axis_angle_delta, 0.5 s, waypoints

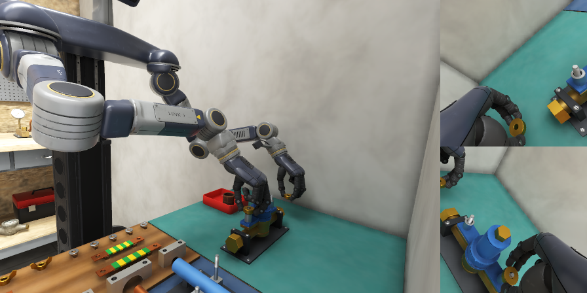R 534 79 105, 0 0 -100, 96 27 0, 24, tips 15 26 125, 24 65 125, 7 66 126, -10 40 66, -22 39 60. L 567 328 75, 0 0 -100, -98 19 0, 20, tips 15 -30 124, 25 -65 126, 6 -64 125, -10 -43 56, -22 -42 51. Base. Camera 757 -442 353, -52 84 -16, 84 53 5

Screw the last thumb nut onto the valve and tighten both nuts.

right position: 0.0 0.0 0.0; gripper: 0.4; thumb: 0.2 2.6 -0.9; index: -0.2 -1.4 -0.4; middle: -0.1 -1.4 -0.5; ring: 0.0 0.0 -0.3; little: 0.1 0.1 -0.2
left position: 0.0 0.0 0.0; rotation: -0.33 0.30 0.89 0.8; gripper: 0.5; thumb: 0.1 -1.2 -0.3; index: -0.1 0.6 -0.2; middle: 0.0 0.5 -0.2; ring: 0.0 0.0 0.0; little: 0.1 0.1 0.1
base: 0.0 0.0 0.0
